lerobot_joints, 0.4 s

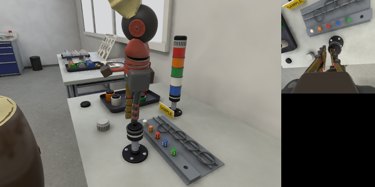R joints 39 8 37 104 22 34 -24, 425 -248 139, 11 18 -98, -55 -81 -21, 14. Torso joints 208. Camera 93 -549 405, 71 58 -39, 63 -77 1
{"j1.pos": 39.3, "j2.pos": 8.3, "j3.pos": 37.4, "j4.pos": 103.7, "j5.pos": 21.8, "j6.pos": 34.1, "j7.pos": -23.7, "grip.pos": 11, "t1.pos": 207.6}

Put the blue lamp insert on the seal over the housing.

{"j1.pos": 39.4, "j2.pos": 6.9, "j3.pos": 36.1, "j4.pos": 104.2, "j5.pos": 20.6, "j6.pos": 36.2, "j7.pos": -22.3, "grip.pos": 11, "t1.pos": 207.6}
